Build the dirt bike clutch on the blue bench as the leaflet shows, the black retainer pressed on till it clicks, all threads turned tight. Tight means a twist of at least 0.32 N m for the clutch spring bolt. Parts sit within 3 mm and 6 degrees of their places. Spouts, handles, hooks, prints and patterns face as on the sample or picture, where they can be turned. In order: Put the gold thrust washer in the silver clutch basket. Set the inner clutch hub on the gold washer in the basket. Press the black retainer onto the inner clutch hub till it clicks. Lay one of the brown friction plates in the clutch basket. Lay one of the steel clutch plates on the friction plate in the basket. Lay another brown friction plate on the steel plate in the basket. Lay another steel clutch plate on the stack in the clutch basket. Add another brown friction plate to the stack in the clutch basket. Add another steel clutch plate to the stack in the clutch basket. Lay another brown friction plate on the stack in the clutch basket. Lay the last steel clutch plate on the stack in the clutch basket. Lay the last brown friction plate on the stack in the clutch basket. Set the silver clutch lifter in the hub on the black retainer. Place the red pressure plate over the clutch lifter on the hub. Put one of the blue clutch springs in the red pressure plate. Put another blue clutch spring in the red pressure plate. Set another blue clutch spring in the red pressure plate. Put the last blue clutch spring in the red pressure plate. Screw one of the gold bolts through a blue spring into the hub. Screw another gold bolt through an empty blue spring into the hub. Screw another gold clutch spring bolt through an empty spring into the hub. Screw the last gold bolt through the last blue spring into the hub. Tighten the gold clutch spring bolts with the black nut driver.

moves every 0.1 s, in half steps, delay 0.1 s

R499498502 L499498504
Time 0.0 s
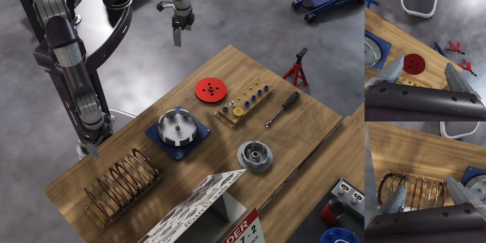C555 R425780426500600501538499592094e405671468 L495770547500600500540500592094e455663574

R499494504 L499494502
R499482504e500484500 L499482502e500484500
R497466503e500468500 L497468503e500468500
R497454501e499458502 L497456503e497458501
R499448502e499456504 L497450503e495456502
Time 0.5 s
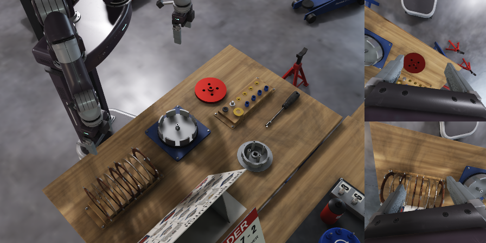C555 R425774426500600501538499592094e405665468 L495764547500600500540500592094e454657574

R499448502e499454504 L499448502e497456503
R499456502e500458500 L499456502e500458500
R499462502e501462498 L499462502e503462499
R499458502e500460500 L499460502e500460500
R499456504e500458500 L499458504e500458500
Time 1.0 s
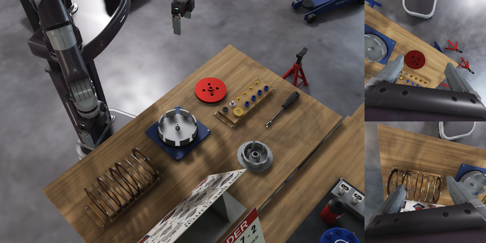C555 R425762425500600501538499592094e405654469 L495752546500600500540500592094e454646575

R499456504e500458500 L499458504e500458500
R499460504e501460498 L497460503e503460499
R497468501e502464494 L499468504e506462496
R497482501e503478492 L499484502e508476496
hold
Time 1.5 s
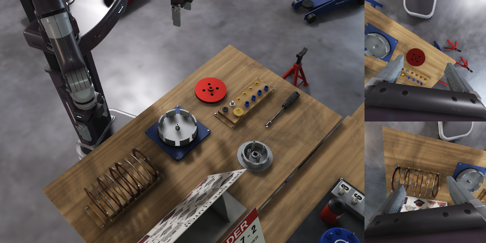C555 R425753425500600501538499592094e405644468 L495743547500600500540500592094e455636574

hold
hold
R499496504
hold
B502500494
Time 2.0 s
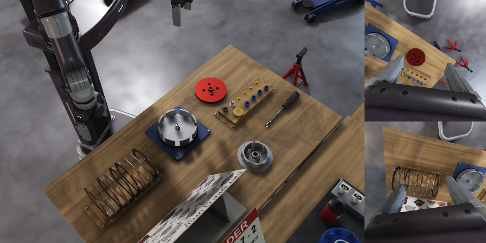C555 R425753426500600501538499592094e405644468 L495743547500600500540500592094e455636574

B508500481
B516500465
B522500451
B526499441
B529499434
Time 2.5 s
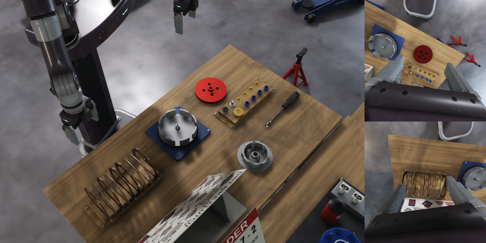C555 R414753419500600501551499586094e400644463 L501743528500600499552500585094e465636561

B530499432
B529499435
B525499443
B520499453
B513500468
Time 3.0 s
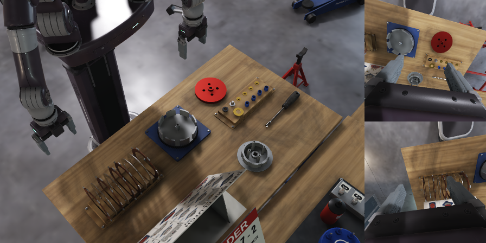C555 R396753410500600501569499572094e392644457 L505743497500600500570500571094e476636538

B506500485
hold
hold
L501498504
hold
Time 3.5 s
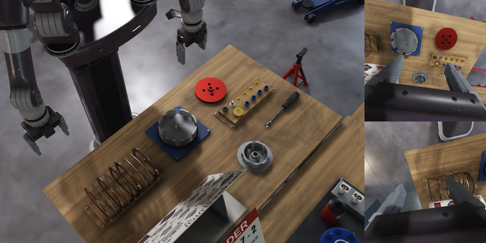C555 R392753410501600501571499571094e390644456 L504743495500600499572500570094e477636535

R503500499
hold
hold
hold
L512516502500510500500
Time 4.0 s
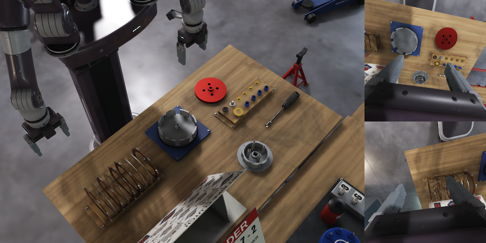C555 R393753409500600501571499571094e391644456 L504743494500600500572500570094e477636535

L526538498500524500493
L544564494500540500500
L558584492500552500494
L564596492498558499500
R501498503 L564598492498560499495
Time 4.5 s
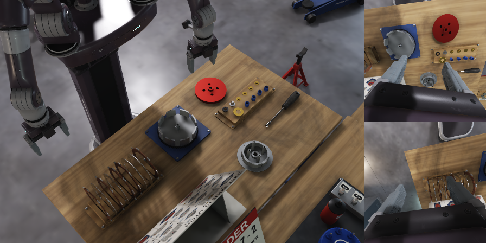C555 R393753409500600501571499571094e391644456 L516762492499600500593501537081e491648525

L566598493498562499500
L566598493498562499495
L566598491499562497500
L566600491499562497494
L566598491498562499500
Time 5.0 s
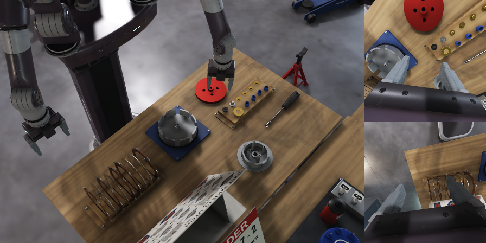C555 R393753409500600501571499571094e391644456 L534789489499600501598501480065e508673517

L566598491498560499495
L566598491497560497500
L562592492497558497500
L548570495497546497500
L533548497499532497500
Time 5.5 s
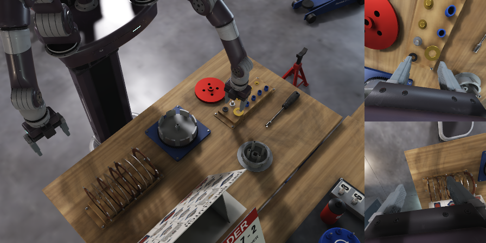C555 R393753409500600501571499571094e391644456 L550814487499600500575501434060e517702516

L518524498499516497500
L506508500499504497497
L502498501499500497497
hold
hold
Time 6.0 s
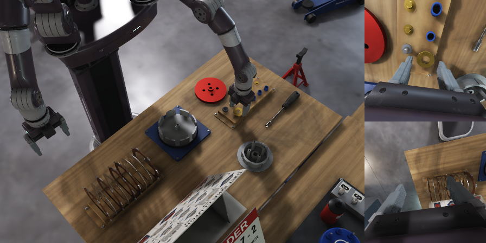C555 R393753409500600501571499571094e391644456 L553817487500600500570500429057e518707516

hold
hold
hold
L499496504
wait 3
L501506503
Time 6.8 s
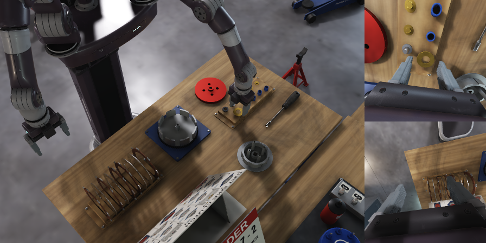C555 R393753409500600501571499571094e391644456 L553817487500600500570500429057e518706516

L501514503
L501518503
L501518503498500499494
L501512504
L499506504500500500483
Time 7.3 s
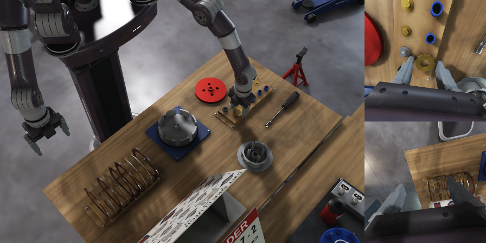C555 R393753409500600501571499571094e391644456 L553821487500600500570500429051e518711517

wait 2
L499500502
L499498502
L499490502
L496480501
L472468495
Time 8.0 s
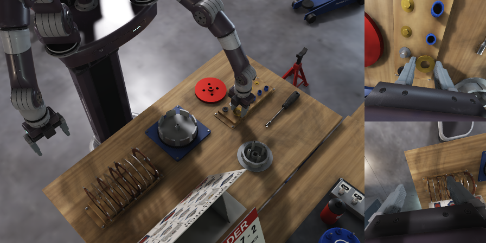C555 R393753409500600501571499571094e391644456 L553820487500600500570500429043e518709516

L445460487
L415466477
L392478469
L383484466
L382484468
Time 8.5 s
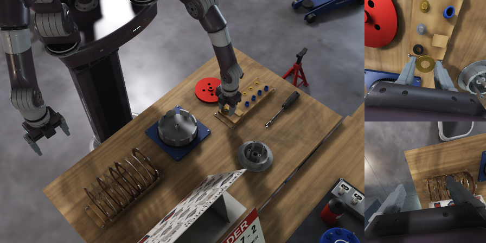C555 R393753410500600501571499571094e391644456 L533813481501600500570500429043e507695508

L382484468
L382484468
L382484468
L384488469
L402504473
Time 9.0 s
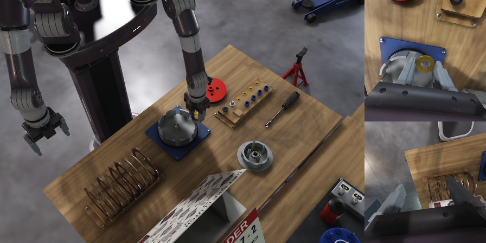C555 R393753409500600501571499571094e391644456 L502809471501600500570500429043e487688498

L424520480
L459516490
L486506497
hold
hold
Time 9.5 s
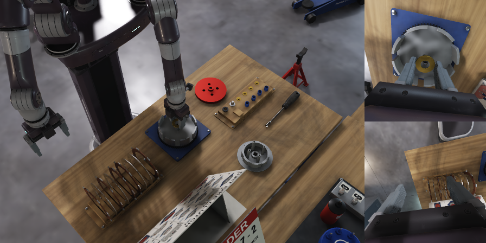C555 R393753409500600501571499571094e391644456 L489812467500600500570500429043e480691495

hold
L499502502
L498506499
L500506500
hold
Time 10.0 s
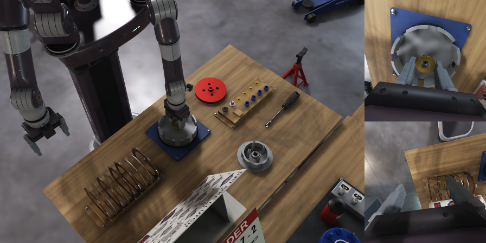C555 R393753409500600501571499571094e391644456 L488813467500600500570500429043e480692494

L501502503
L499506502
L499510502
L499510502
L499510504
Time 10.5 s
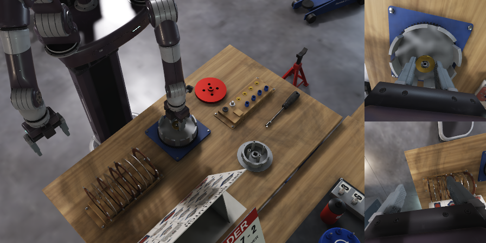C555 R393753409500600501571499571094e391644456 L489815467500600500570500429043e480694494

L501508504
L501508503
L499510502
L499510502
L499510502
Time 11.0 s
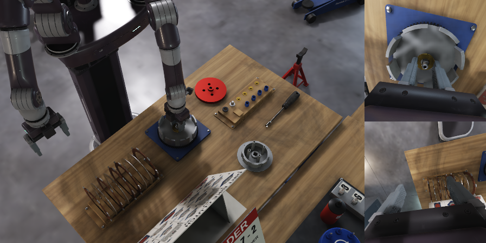C555 R393753409500600501571499571094e391644456 L488818467500600500570501429034e481697494

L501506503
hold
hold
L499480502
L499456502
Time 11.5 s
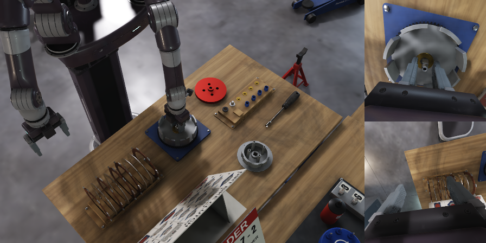C555 R393753409500600501571499571094e391644456 L489819467500600500570500429034e481697494

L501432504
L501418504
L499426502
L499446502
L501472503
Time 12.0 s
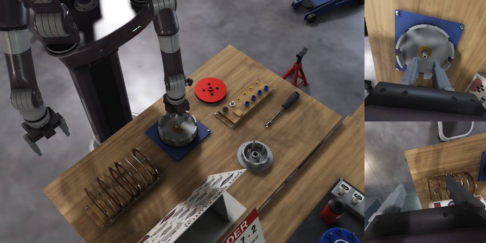C555 R393753409500600501571499571094e391644456 L488801467500600499570500429034e479680497

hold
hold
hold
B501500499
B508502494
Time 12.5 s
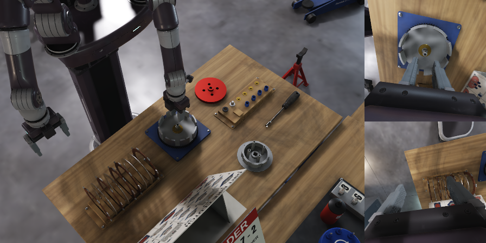C555 R393753409500600501571499571094e391644456 L489799467500600500570500429034e480680497

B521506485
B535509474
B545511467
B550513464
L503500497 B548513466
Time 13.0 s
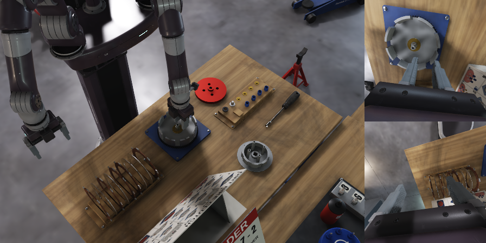C555 R396753403501600500576499564094e399644448 L496799452500600500564500423034e492680480

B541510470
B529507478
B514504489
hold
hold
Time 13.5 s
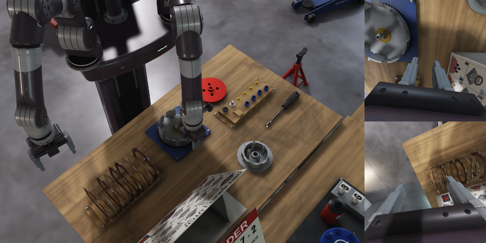C555 R399753395500600501582499558094e404644443 L503799436499600500558501418034e498679468

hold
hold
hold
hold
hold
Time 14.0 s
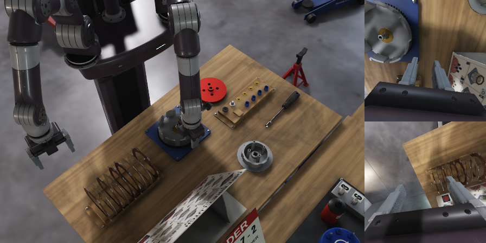C555 R399753395500600501581499558094e404644442 L503799436500600500558501418034e499680468

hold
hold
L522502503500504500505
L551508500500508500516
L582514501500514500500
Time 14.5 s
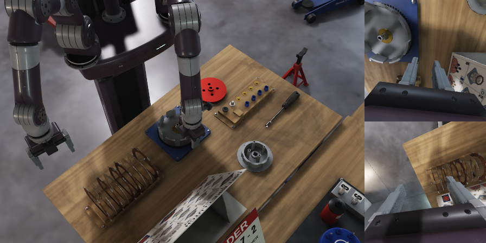C555 R398753396501600501581499558094e404644442 L505800437500600500556500417050e502681468

L605518502500518500512
L618518502498522499500
L620518503498522499512
L621520504500522500500
L624520502499522497511
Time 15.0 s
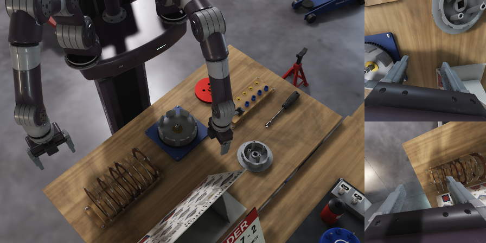C555 R399753396501600501581499558094e404644442 L535805437499600500540501409074e522690472

L622520502499522497500
L616518502499520497505
L590514501499516497500
L563508502499510497500
L531502502499506497500
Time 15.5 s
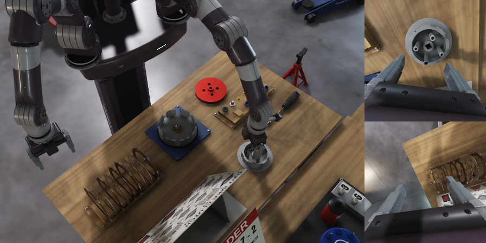C555 R399753396500600501581499558094e404644442 L563810437499600500524500403090e535703477

L510500501
hold
hold
L501516504500498500496
L502532505
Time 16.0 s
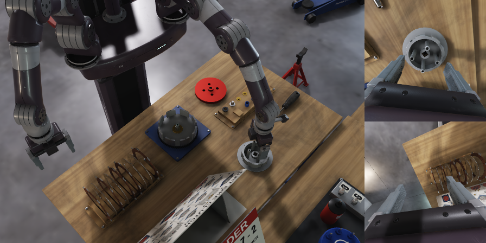C555 R399753396501600501581499558094e404644442 L566811437500600500522500402090e536706477

L501538504500500500500
L501534503500500500494
L499522502
L499508502
L499502502
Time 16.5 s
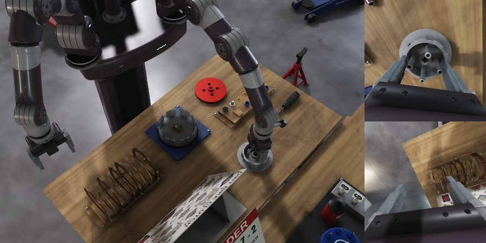C555 R399753396500600501581499558094e404644442 L566819438500600500523501403080e536714478

hold
hold
L499498502498500499480
hold
hold
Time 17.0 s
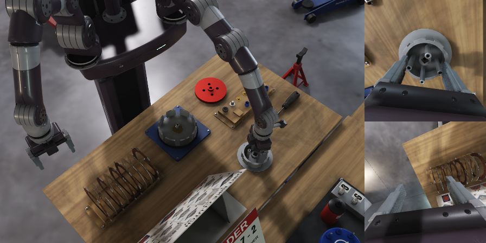C555 R399753396500600501581499558094e404644442 L566820438500600500523500403073e536714478

hold
L499494502
L499480502
L499460502
L501432503
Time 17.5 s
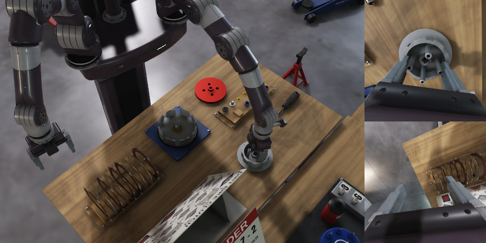C555 R399753396500600501581499558094e404644442 L566816437500600500523500403073e536710478

L499412502
L499404502
L499408502
L499426502
L499446502
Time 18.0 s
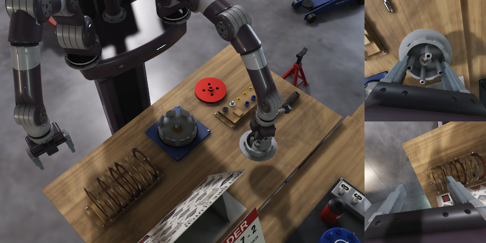C555 R399753396500600501581499558094e404644442 L566794438500600500523500403073e535690479

L501470503
hold
hold
hold
B499500500
B491502500
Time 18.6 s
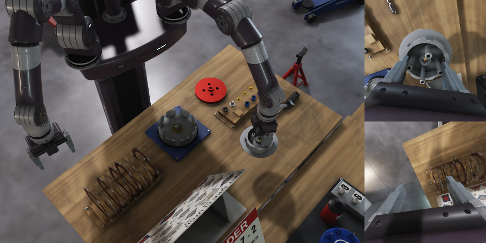C555 R399753396500600501581499558094e404644443 L566791438500600500523500403073e535687479

B478505499
B463508498
B452511498
B446512498
B448512498
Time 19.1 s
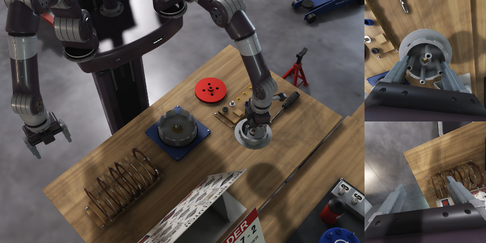C555 R391753412501600501582499558094e395644463 L559791453500600500522500402073e526686498

B455510498
B468507499
B482504499
hold
L503500492
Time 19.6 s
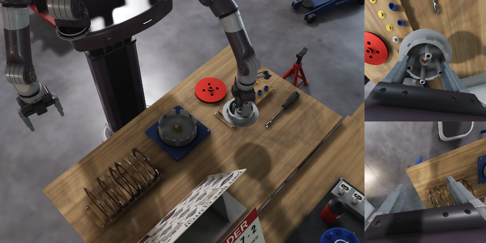C555 R383753431501600500582499557094e390644476 L551790471500600499522499402073e520687512

hold
hold
hold
hold
hold
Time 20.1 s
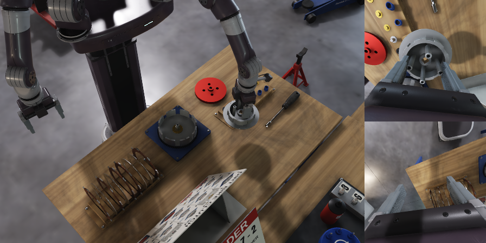C555 R384753430500600501582499557094e389644476 L552791470500600500522500402073e520687512

hold
L496498501
R499498502 L472500501500502500500
L444500502500506500500
L413502500500510500500
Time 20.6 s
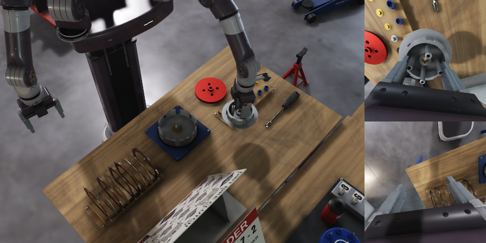C555 R384753429500600501582499557094e390644476 L548792469500600500520500402073e517685511

L390506500500512500500
L378508498500512500500
L379508496501512503500
L378510498501512503500
L380510499500512500500
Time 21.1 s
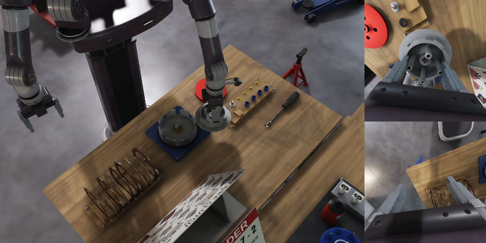C555 R384753430500600501582499557094e390644476 L517794468500600500510500400073e500680505

L382508500500512500500
L386510499501512503500
L415522500501510503500
L453532503
L480522502
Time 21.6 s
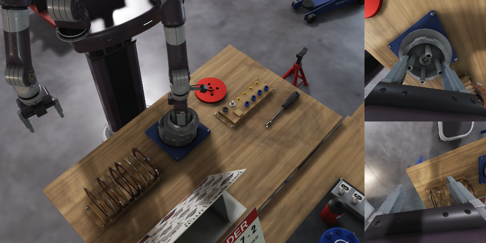C555 R383753430501600501582499557094e390644476 L490800467500600501500501400073e485682500

hold
hold
hold
hold
L499496502
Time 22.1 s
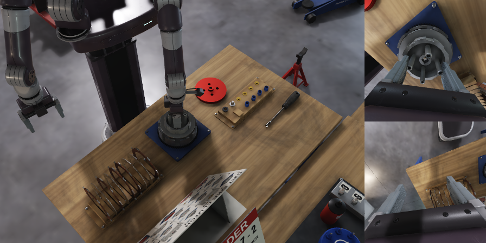C555 R384753430500600501582499557094e390644476 L489802466500600500500500400073e485683500

L499498502
L499502504
L499502504
hold
L501500504
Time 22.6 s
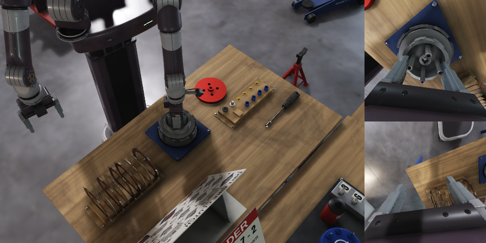C555 R384753430500600501582499557094e390644476 L488803466500600500500500400073e484684500

L501504504
L501506503
L501506503
L501508503
L499508504
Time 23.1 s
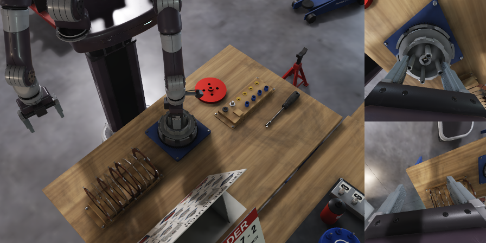C555 R384753430500600501582499557094e390644476 L488805467500600501500501400073e484686499

L499506504
L501506503
L501508503
L499508502
L499508502
